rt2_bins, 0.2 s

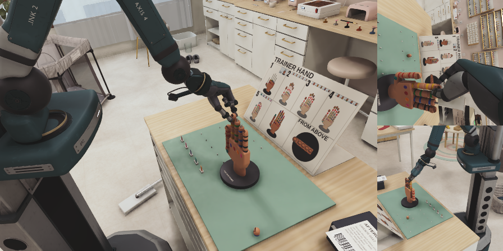R 547 139 240, 42 -32 -85, 61 79 1, 5, tips 16 33 124, 16 62 126, 7 45 63. Base. Camera 465 -512 685, -7 81 -58, 99 0 -12

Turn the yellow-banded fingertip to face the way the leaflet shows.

0 128 128 128 128 128 128 226 128 124 128 127 132 128 128 128 129 128 128 128
